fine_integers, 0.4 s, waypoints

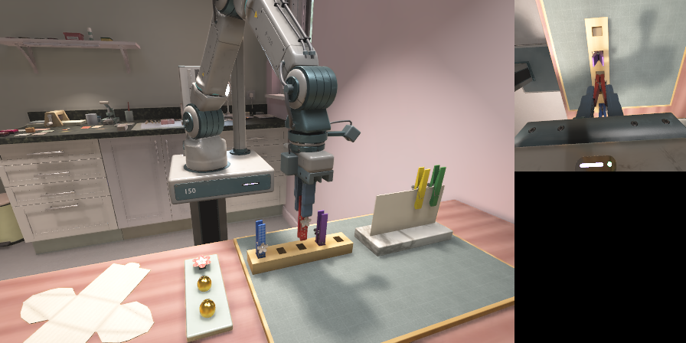R 527 151 131, 0 0 -100, 100 3 0, 17. Base. Camera 925 -54 363, -91 25 -33, 27 96 -1
52653,15107,13086,-21831,-22538,-36,1702,0,0,0

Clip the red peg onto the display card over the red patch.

52655,15863,20897,-14185,-27996,-33,1586,-16,0,0
